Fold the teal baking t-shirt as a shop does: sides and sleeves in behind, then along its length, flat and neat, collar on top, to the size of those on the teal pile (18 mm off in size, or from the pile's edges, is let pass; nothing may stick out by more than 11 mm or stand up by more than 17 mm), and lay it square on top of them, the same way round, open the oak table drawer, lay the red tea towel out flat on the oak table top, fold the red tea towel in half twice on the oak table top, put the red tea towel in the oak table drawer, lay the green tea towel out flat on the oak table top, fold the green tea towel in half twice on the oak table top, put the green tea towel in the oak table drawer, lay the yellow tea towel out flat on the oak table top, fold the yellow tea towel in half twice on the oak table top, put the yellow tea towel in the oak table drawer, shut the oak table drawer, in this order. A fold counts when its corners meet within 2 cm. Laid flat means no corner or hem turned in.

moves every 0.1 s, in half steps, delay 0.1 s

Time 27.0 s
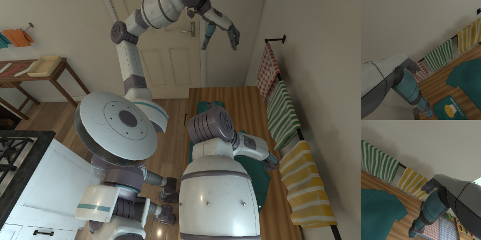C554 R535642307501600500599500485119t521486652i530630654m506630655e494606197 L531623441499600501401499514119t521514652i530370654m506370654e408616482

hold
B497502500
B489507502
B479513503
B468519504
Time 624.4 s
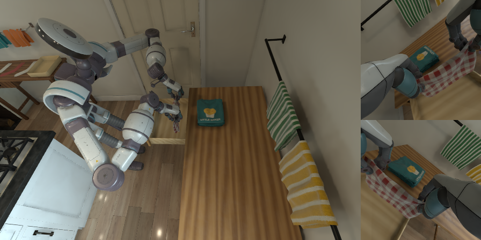C554 R460734421496600500600504504002t520549651i530571654m506571654e393690313 L462736471497600501402497520001t523450651i530429654m506428653e421682591

B473515501
B461521501
B453526501
B449529501
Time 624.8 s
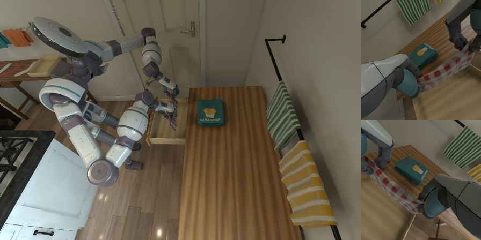C554 R446734431496600501600504504002t520549651i530571654m506571654e379690322 L447736481497600501402497520001t523450651i530429654m506428653e406682601

B451528501
B456525500
B465520500
B476513500
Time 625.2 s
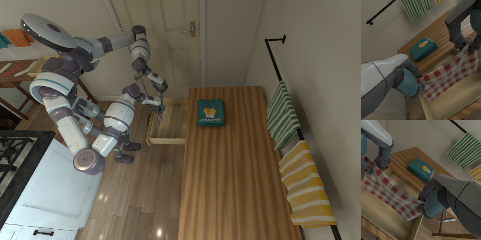C554 R428733443496600500600504504002t520549651i530571654m506571654e364690332 L430736493497600500402497520001t523450651i530429654m506428653e391682611

hold
hold
hold
hold
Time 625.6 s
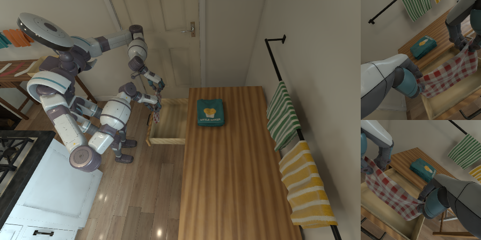C554 R425734445496600500600504504002t520549651i530571654m506571654e359690336 L427736495497600501402497519001t523450651i530429654m506428653e385682615

hold
hold
hold
hold
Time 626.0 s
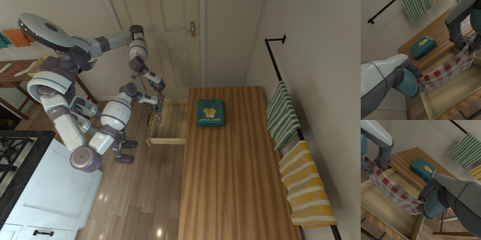C554 R425733446496600500600504504002t520549651i530571654m506571654e359690336 L426736495497600501402497519001t523450651i530429654m506428653e385682615

hold
hold
hold
hold
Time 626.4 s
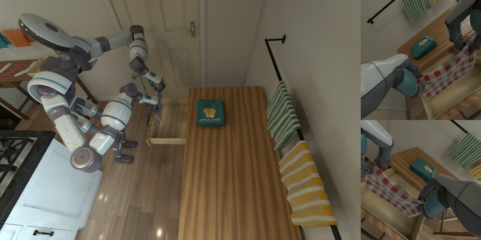C554 R425734445496600500600504504002t520549651i530571654m506571654e359690336 L426736495497600501402497519001t523450651i530429654m506428653e385682615

hold
hold
hold
hold
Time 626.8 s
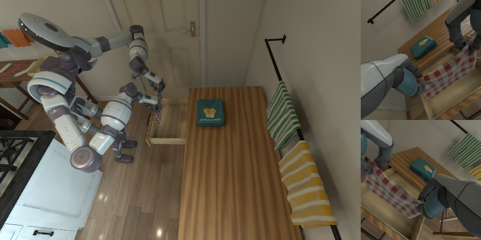C554 R425734445496600500600504504002t520549651i530571654m506571654e359690336 L426736495497600501402497519001t523450651i530429654m506428653e385682615

hold
hold
R494512498 L494512498
R486526496499500502500 L489526495501500503500
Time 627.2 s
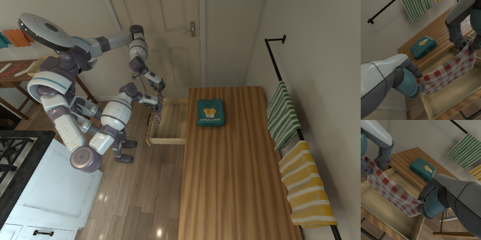C554 R425734445496600500600504504002t520549651i530571654m506571654e359690336 L426736495497600501402497519001t523450651i530429654m506428653e385682615

R479544496500500504500 L483544494501502506500
R477554495500502504500 L479554491501502506500
R476562497500502504500 L480560494501502506500e499526490
R479562499500500504500 L483560496501500506500e499524494
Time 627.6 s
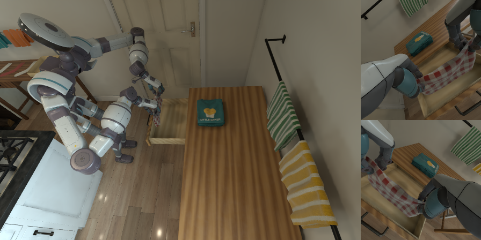C554 R420746444493600500600507503002t520549651i530571654m506571654e355695335 L422748494493600502402493521001t523450651i530429654m506428653e385688613

R484562499500500504500e490520501 L487560499501500506500e496526495
R488562500498500506500e493518503 L488562500501500506500e495528497
R490556501500500507500 L493556500501500506500e495524497
R493550500501500506500 L496550500501500506500e498520496
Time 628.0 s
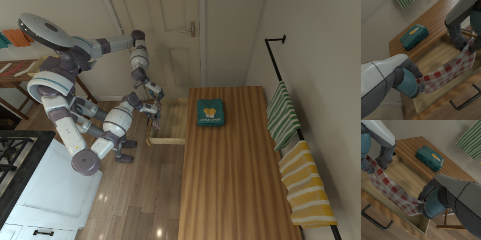C554 R417759444488599499599512504002t520549651i530571654m506571654e353700336 L419761494488599503403488520001t523450651i530429654m506428653e384693612

R497538501501500503500 L496536500
R498528499 L497526501501500503500
R504520500500500504500 L504522500501500503500
R512520500 L514520500500500504500
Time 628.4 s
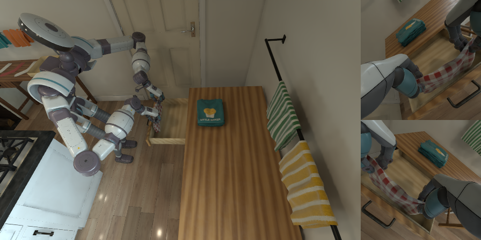C554 R416765444486599500599514503002t520549651i530571654m506571654e352702336 L418767494486599503403486520001t523450651i530429654m506428653e384696612

R523520498500500504500 L523518498500500504500
R531518496500500504500 L531516496500500504500
R535516497500500504500 L534516496502500504500
R537518498500500504500 L538518496502500504500
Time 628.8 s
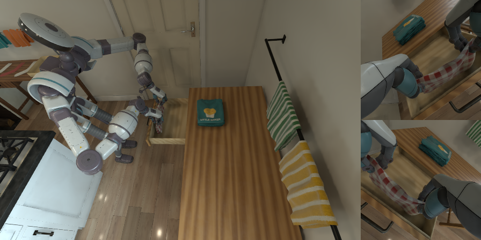C554 R421769444482598499598518504002t520549651i530571654m506571654e354704338 L424771493483598504404482520001t523450651i530429654m506428653e385697610

R537520498500500504500e516500513 L538520496500500504500e511498486
R538522496501500503500e516500513 L537522498500500504500
R537522498501500503500e516504513 L537522498501500503500
R533526497500500504500e515508514 L534524498501500503500
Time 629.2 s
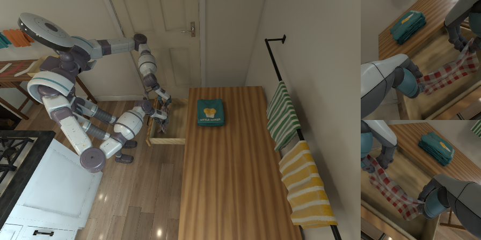C554 R430774443478598499598522504002t520549651i530571654m506571654e359705342 L432776492479598505405478520001t523450651i530429654m506428653e388698606

R533522497501500503500 L533522497501500503500
R525522497501500503500 L525520497501500503500
R514514500 L514514497501500503500
hold
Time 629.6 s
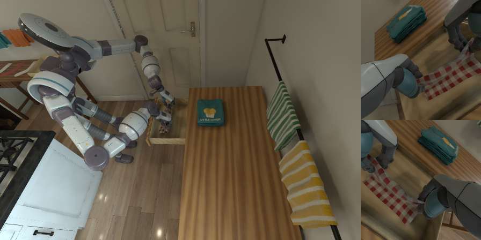C554 R435779443476597499597524504002t520549651i530571654m506571654e361706344 L438780492476597505405476520001t523450651i530429654m506428653e390699603

hold
hold
hold
hold
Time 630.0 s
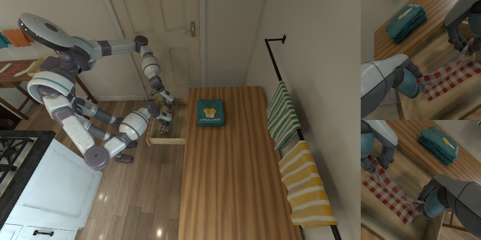C554 R436779443476597499597524504002t520549651i530571654m506571654e361706345 L438780492476597505405476520001t523450651i530429654m506428653e390699603

R508504498499500502500 L507504500
R517510496 L517508499
R525516497501500503500 L525516497501500503500
R530522498 L531522496
